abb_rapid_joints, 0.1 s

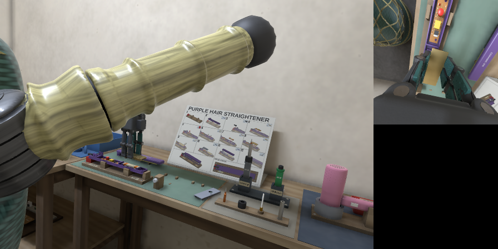R joints 119 27 65 117 -71 -70 -12, 603 11 91, 1 -1 -100, 100 6 1, 34. Torso joints 491. Base. Camera -101 -634 368, 85 50 -16, 52 -85 10
MoveAbsJ [119.3,27.2,65.0,117.3,-71.2,-70.0,-12.2], vmax, fine, tool0;
g_MoveTo 34.1;
Set_torso [491.2];
Set_base [0.0,0.0,0.0];

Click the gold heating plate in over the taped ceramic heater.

MoveAbsJ [119.4,27.9,64.4,119.5,-71.7,-69.4,-12.4], vmax, fine, tool0;
g_MoveTo 24.3;
